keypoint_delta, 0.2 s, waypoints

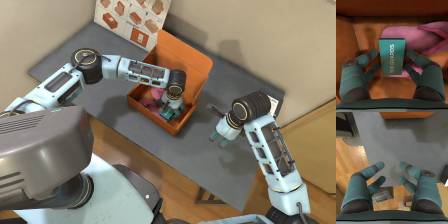R 246 603 212, 0 100 0, 59 0 81, 30, tips 19 -23 131, 19 23 131, -19 23 131, -19 -23 131. L 90 768 389, 0 100 0, -81 0 59, 59, tips 19 38 130, 19 -37 131, -19 -38 131, -19 38 131. Base. Camera 1564, 9 90 44, 99 -11 0

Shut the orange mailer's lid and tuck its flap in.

R499500500498499497503499504t500501500i500500500m500501500r500500500 L499500501497499503504499497t500500501i500500500m500499500r500501500 B500500500
